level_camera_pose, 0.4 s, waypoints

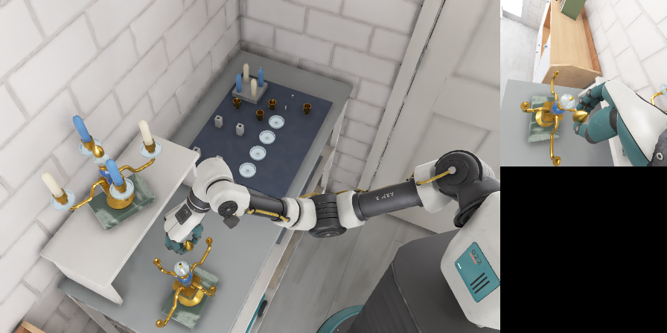R -164 1002 471, 1 100 0, -84 1 -55, 18, tips 15 30 124, 24 63 126, 6 62 125, -10 42 56, -22 42 51. Base. Camera 1272, -1 82 58, 100 1 0
R459751368501600500416501445018t500500500i500500500m500500500r500500500l500500500 B500500500

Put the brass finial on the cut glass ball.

R454745358499600499410498457003t501511497i499493498m500495498
